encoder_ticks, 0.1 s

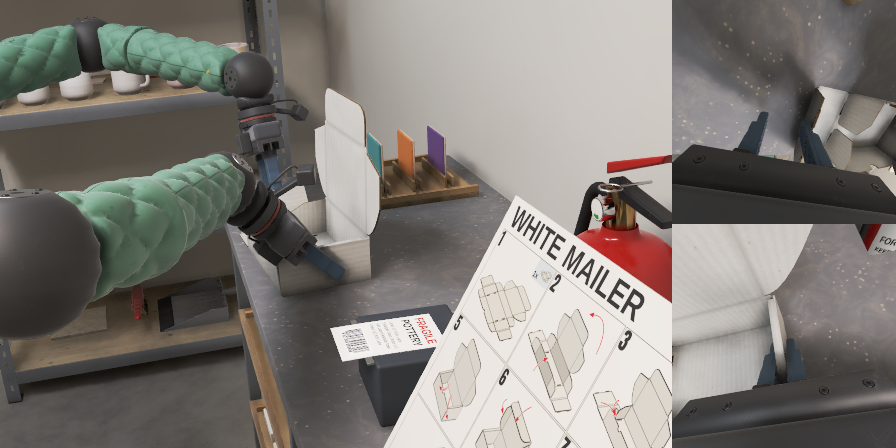R joints 97 48 -106 122 44 -65 80, 785 -142 829, 68 9 -72, 13 -99 0, 9. L joints 95 53 -96 111 -82 69 -115, 743 185 843, 8 -31 -95, 13 -94 32, 44. Torso joints 496. Base. Camera 602 -1272 1331, 16 92 -36, 98 -19 -7
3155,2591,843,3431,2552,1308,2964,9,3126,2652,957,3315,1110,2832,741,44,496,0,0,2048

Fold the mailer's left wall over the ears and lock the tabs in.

3149,2593,842,3433,2533,1318,2970,0,3112,2651,958,3332,1041,2768,785,44,496,0,0,2048
